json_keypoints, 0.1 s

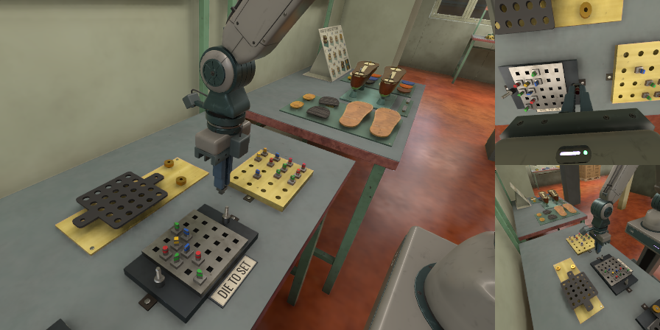R 504 18 107, 0 0 -100, 9 -100 0, 8. Base. Camera 208 360 448, 48 -69 -55, -78 -62 9
{"arm": {"points": [504.2, 18.2, 227.1, 503.0, 31.6, 107.0, 505.6, 3.9, 107.1]}, "base": [0.0, 0.0, 0.000]}

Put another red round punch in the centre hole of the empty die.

{"arm": {"points": [486.5, 70.3, 226.2, 485.5, 80.2, 106.2, 487.4, 60.3, 106.2]}, "base": [-0.1, 0.0, 0.000]}
